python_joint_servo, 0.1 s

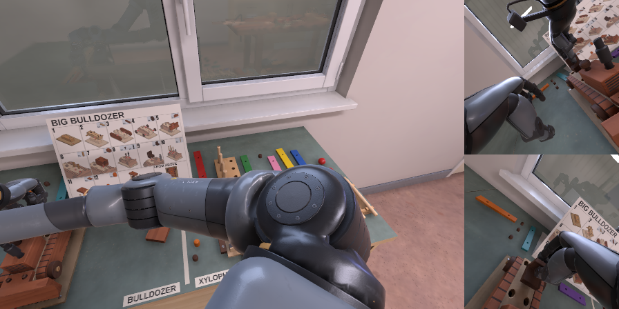R joints 63 10 -52 53 16 -90 92, 730 -69 134, 3 -2 -100, 70 -71 4, 5, tips 16 36 123, 24 57 125, 6 58 124, -14 42 56. L joints 40 23 -17 73 57 -53 -28, 742 123 126, 24 -24 -94, -68 65 -34, 35, tips 17 -11 123, 27 -81 125, 6 -44 75, -13 -41 67. Torso joints 676. Base. Head -58 42. Camera 95 -71 638, 39 -63 -67, -85 -53 0
right.servo_j([1.103, 0.181, -0.900, 0.919, 0.275, -1.574, 1.598])
right.gripper.move(0.005)
right.move_thumb(0.016, 0.036, 0.123)
right.move_index(0.024, 0.057, 0.125)
right.move_middle(0.006, 0.058, 0.124)
right.move_ring(-0.014, 0.042, 0.056)
left.servo_j([0.693, 0.396, -0.291, 1.281, 0.998, -0.928, -0.489])
left.gripper.move(0.035)
left.move_thumb(0.017, -0.011, 0.123)
left.move_index(0.027, -0.081, 0.125)
left.move_middle(0.006, -0.044, 0.075)
left.move_ring(-0.013, -0.041, 0.067)
torso.move(0.676)
base.move(0.000, 0.000, 0.000)
head.move(-1.011, 0.732)

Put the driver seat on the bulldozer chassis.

right.servo_j([1.094, 0.186, -0.899, 0.933, 0.270, -1.571, 1.605])
right.gripper.move(0.000)
right.move_thumb(0.019, 0.056, 0.116)
right.move_index(0.023, 0.046, 0.121)
right.move_middle(0.006, 0.050, 0.121)
right.move_ring(-0.013, 0.042, 0.056)
left.move_thumb(0.017, -0.010, 0.123)
left.move_index(0.026, -0.080, 0.125)
left.move_middle(0.006, -0.043, 0.075)
